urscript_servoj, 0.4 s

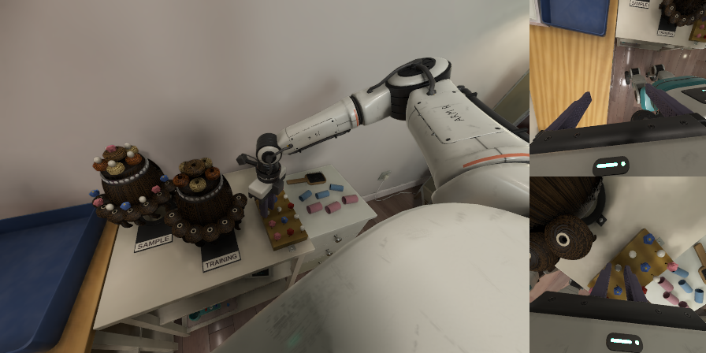R joints 100 48 -126 106 -91 61 35, 430 -254 76, 0 1 -100, 36 -93 -1, 30. L joints 28 138 17 115 -27 106 -150, 208 309 511, 0 0 -100, 0 -100 0, 128. Torso joints 368. Base. Head -34 45. Camera 137 -45 599, 59 -39 -71, -56 -83 0
servoj([1.7471, 0.8425, -2.1935, 1.8509, -1.5830, 1.0645, 0.6069]) # right
rq_move(196) # right
servoj([0.4805, 2.4085, 0.3018, 2.0089, -0.4627, 1.8538, -2.6142]) # left
rq_move(0) # left
set_torso([0.368])
set_base([0.000, 0.000, 0.0000])
set_head([-0.5932, 0.7865])

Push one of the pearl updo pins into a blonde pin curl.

servoj([1.7239, 0.8344, -2.1979, 1.8395, -1.6006, 1.0462, 0.6121]) # right
set_base([0.000, 0.000, 0.0001])
